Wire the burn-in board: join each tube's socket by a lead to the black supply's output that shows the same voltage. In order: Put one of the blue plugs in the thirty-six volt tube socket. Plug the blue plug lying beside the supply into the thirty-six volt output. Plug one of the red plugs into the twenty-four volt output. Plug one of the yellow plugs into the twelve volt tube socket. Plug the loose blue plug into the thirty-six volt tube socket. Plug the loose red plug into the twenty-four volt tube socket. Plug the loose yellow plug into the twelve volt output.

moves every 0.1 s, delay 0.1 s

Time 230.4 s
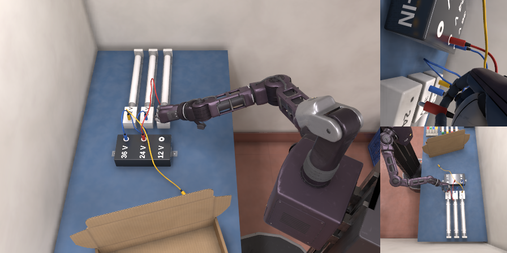C554 R468781473460552575413503451001t514529590i516547592m505537553r491536547l482535543e569739461

hold
hold
hold
hold
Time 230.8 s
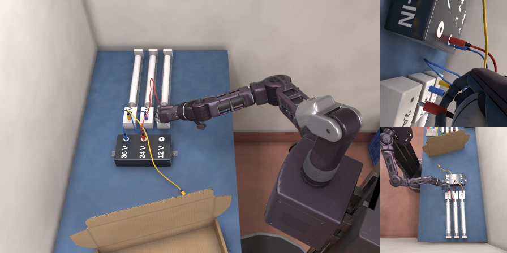C554 R469781473460552575413503451001t514529590i517547592m505537553r491536547l482535543e569738461

R500502500501500509500
R500504500502500516500
R502508500502500513500t501509496i501491495
R501506499t501511495i501490494
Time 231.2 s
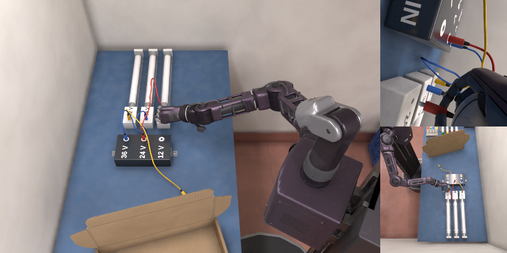C554 R468782473453545576413492451001t514529590i517547592m505537553r491536547l482535543e573746457

R500506499t501509495
R500507499t502508496i499492495
hold
Rt503509496
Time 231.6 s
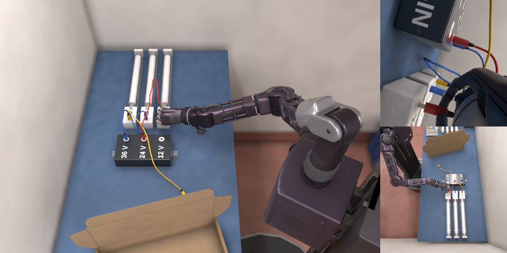C554 R468784473453544576413491451001t513529590i515547591m505537553r491536547l482535543e573748456

R500501499
Rt502511495i502490495
Rt503512494i503489494
Rt503514492i503487492
